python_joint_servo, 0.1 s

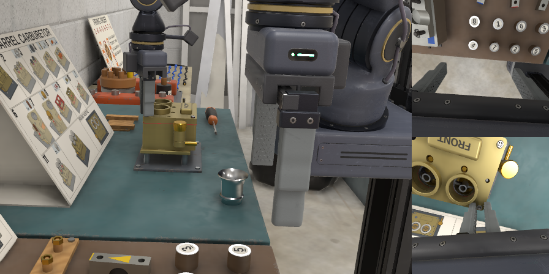R joints -69 66 -54 98 42 52 161, 418 34 904, 0 0 -100, -36 93 0, 12. L joints 39 14 -23 93 -5 57 -59, 260 588 988, 0 0 -100, 0 -100 0, 110. Torso joints 542. Base. Camera 331 936 1128, -4 -95 -30, -100 3 5
right.servo_j([-1.208, 1.156, -0.945, 1.713, 0.726, 0.901, 2.802])
right.gripper.move(0.012)
left.servo_j([0.679, 0.244, -0.409, 1.618, -0.086, 0.993, -1.025])
left.gripper.move(0.110)
torso.move(0.542)
base.move(0.000, 0.000, 0.000)

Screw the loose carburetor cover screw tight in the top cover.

right.servo_j([-1.209, 1.151, -0.948, 1.713, 0.720, 0.906, 2.801])
right.gripper.move(0.022)
